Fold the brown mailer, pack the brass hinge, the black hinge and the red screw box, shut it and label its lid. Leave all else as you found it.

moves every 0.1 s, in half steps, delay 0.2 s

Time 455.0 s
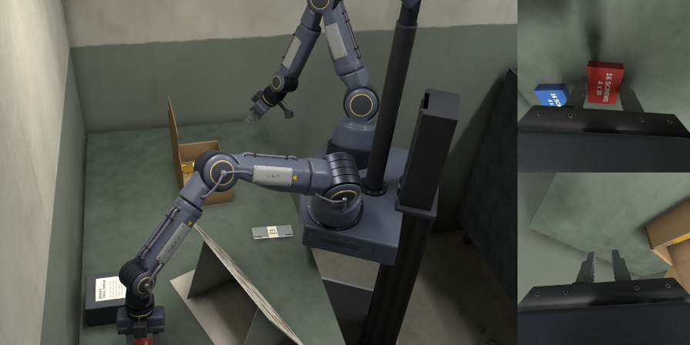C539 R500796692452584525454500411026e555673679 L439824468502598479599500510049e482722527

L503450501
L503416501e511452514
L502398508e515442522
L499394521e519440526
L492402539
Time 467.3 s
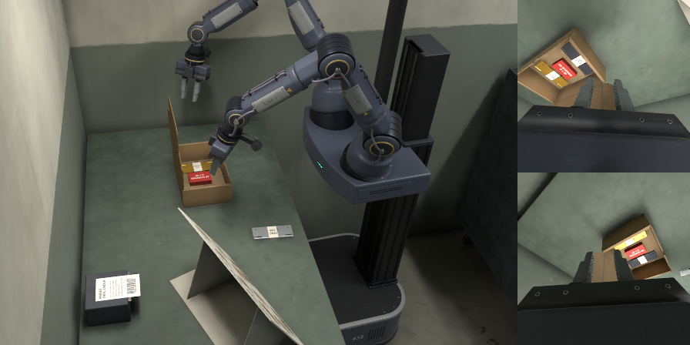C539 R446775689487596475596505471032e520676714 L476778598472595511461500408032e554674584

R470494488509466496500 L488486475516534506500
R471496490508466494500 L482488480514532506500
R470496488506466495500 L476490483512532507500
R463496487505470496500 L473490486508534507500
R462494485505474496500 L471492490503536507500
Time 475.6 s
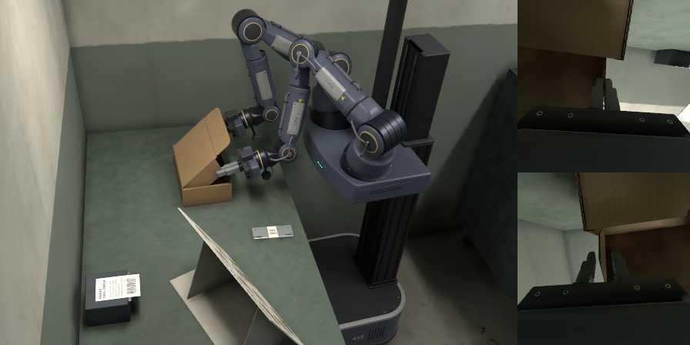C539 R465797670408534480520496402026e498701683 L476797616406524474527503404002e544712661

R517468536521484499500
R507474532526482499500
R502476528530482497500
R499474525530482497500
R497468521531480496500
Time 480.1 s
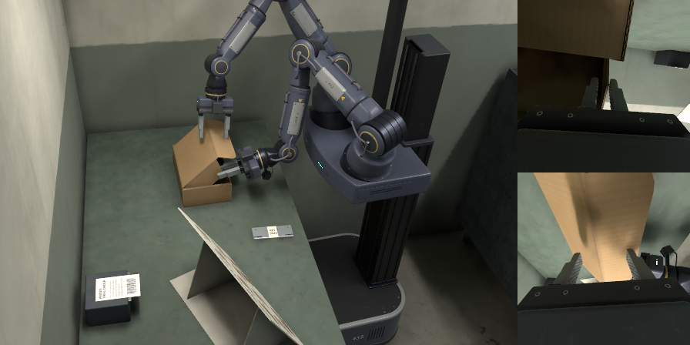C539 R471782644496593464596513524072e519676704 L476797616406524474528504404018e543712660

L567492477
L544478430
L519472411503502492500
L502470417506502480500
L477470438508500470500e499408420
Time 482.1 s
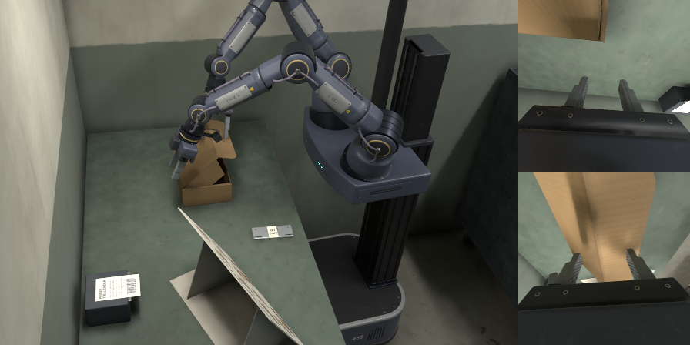C539 R471782644496593464596513524072e519676704 L442788607469595492525500403063e528696610

L492556553507500477500
L500580538503500488500
L505596520503500488500
L509598509504500480500
L516572501504500485500
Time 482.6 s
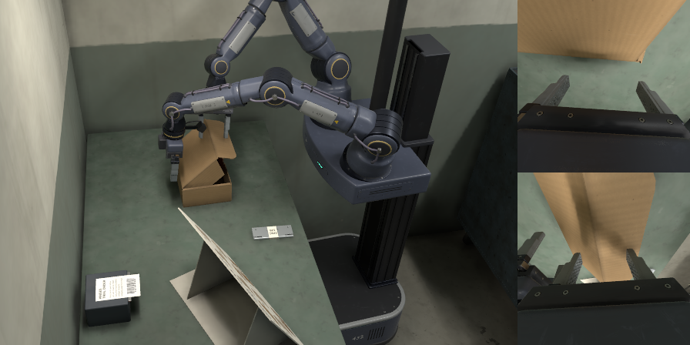C539 R471782644496593464596513524072e519676704 L439803622492600497524499403110e517721614

L521540503
R496510500 L518512505
R490526498 L510504502
R485534496
R485534496
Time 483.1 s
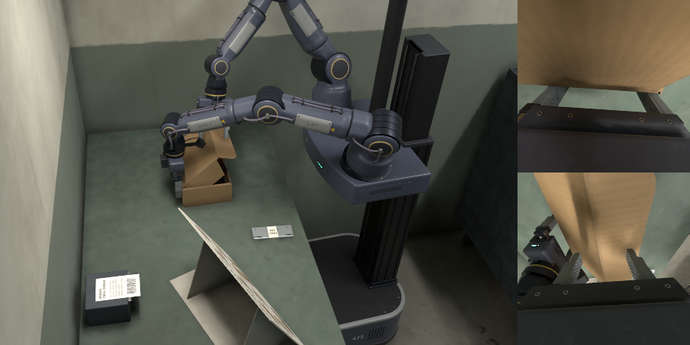C539 R471783644496593464596513524072e517677703 L442816623500600499525499403109e515729614

R488532497
R488528497
R490524498500502504500
R495522498499502507500
R498522501498500510500
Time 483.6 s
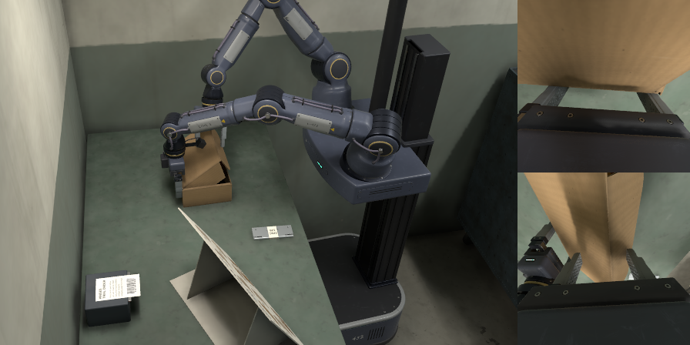C539 R468791643497593464596513524072e512681701 L442817623500600500525500403109e515729614

R500522500498500510500
R503520501499502512500
R505520502497502512500
R507518501497500512500
R510516502498500510500
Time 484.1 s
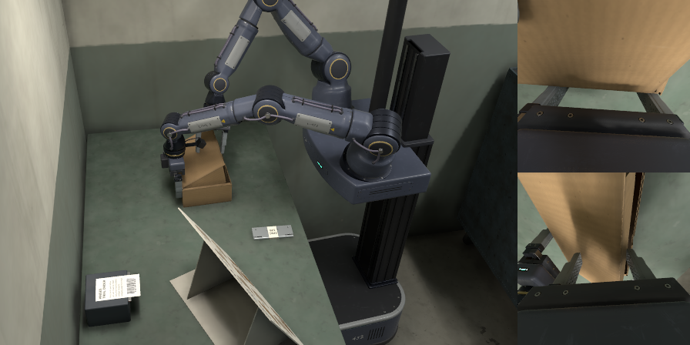C539 R469798643490592463595520523072e510683701 L442817623500600500525500403109e515729614

R507512501499500507500
hold
hold
R512504503502500495521
R522506505503500492500
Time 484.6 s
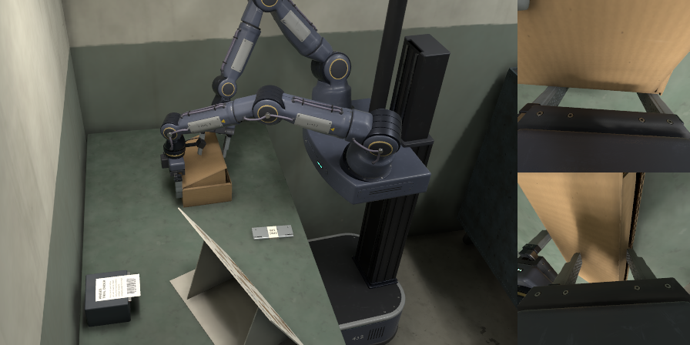C539 R469800643483591461594527522072e510683701 L442817623500600500525500403109e515729614

R527514505501500493500 L504498500500502500500
R525520506
R520522504
R517524503
R512524503
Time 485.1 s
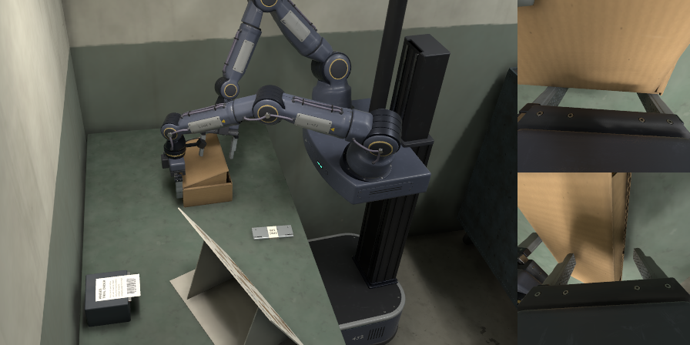C539 R474803644486591461594524523094e509684701 L443817623500600500524500403110e515729614

R508522503
R505520502
R504514500
R503508501
hold
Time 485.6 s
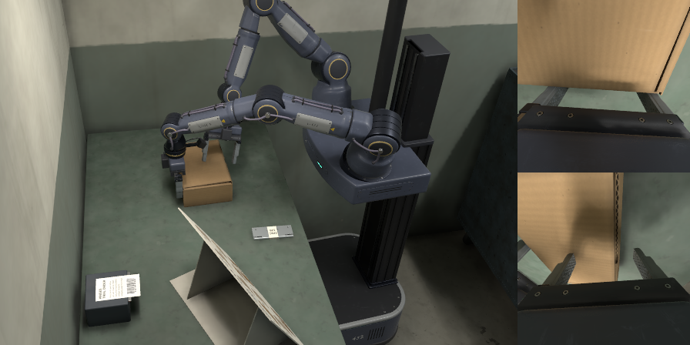C539 R476808645487591461595523523094e506687701 L443817623500600500524500403110e515729614

hold
hold
R503472501 L496498497
R503442501 L492490497
R500422500e551450504 L495454494
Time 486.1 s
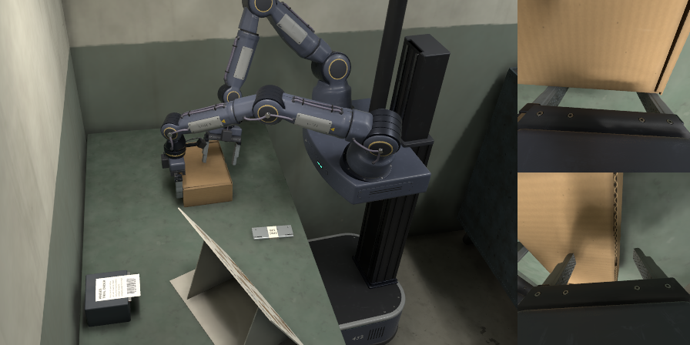C539 R476807645487591461595523523093e507686701 L442817623500600500524499403110e515730614

R499416498e554452505 L502416490
R492420488499500503500 L506394486
R486436480497498508500 L516402477
R484456477493496517500 L534418459500506500500
R486474476487496524460 L555440444499514498460
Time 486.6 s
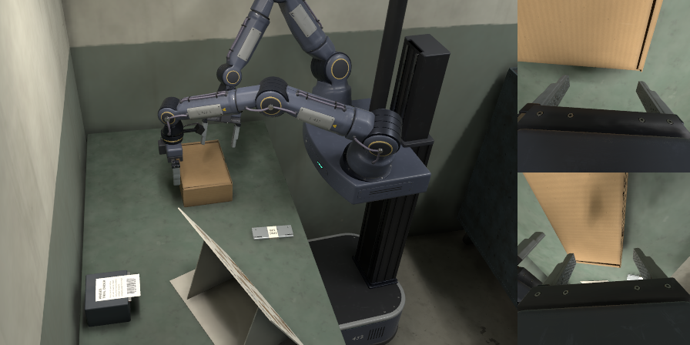C539 R474787643485591461594526523093e520675703 L442796619500600500524500403110e518717611

R488486475486496527460 L572466437499524498460
R485490474486494527460 L581486434500530500460
R483494470486494527460 L589496441500532500500
R483498470486494527460 L598498455499532498460
R486500471486494527469 L603500475499532498460
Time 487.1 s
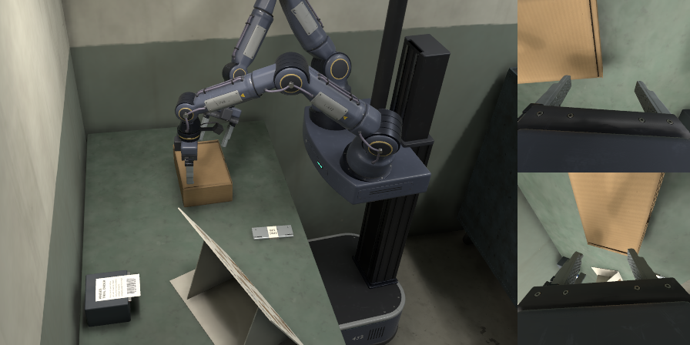C539 R469783636467579449584550523061e519676707 L461788604499600500501500400090e531692600

R485500474486496527500 L607500491499534498460
R485500474486496527500 L606498504501534497460
R484500472486494527500 L605498510502532499465
R484500472486494527500 L606500513500532500500
R484500472486494527500 L609500514499532498500
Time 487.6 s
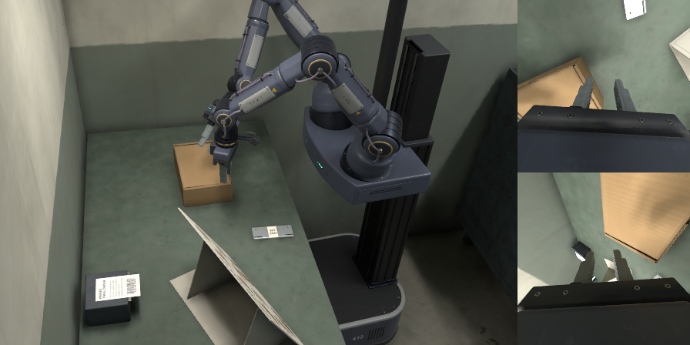C539 R465783629453564439569569519030e512682708 L486788601500600500473500404027e544679594

R484500472486494527500 L606498513499532498500
R484500472486496527500 L604498514499532498500
R486500471486496527500e461552492 L606500513499532498500
R484502472486494527500e462556494 L599500512500530500500
R483502475486494527500e466554490 L560498509502518499500
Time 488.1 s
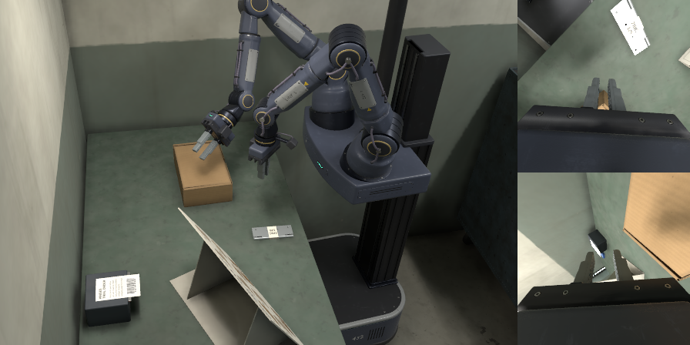C539 R460784620443540429546588512030e500695706 L518788605500600499442499419013e564667589

R485500474486494527500e469556486
R484500472486496527500e469556486 L502500499
R485500474487496524500e473556486
R493500486492496515500e485534492
hold
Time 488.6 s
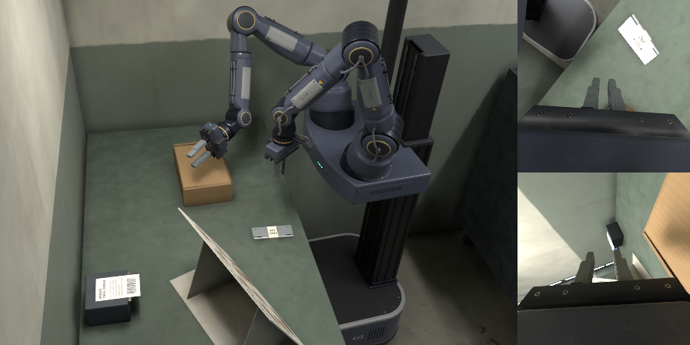C539 R455784613439516422523597502030e492710702 L526788606500600500435500424013e568666588

hold
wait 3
R502498499 L503500501
L504500503
hold
hold
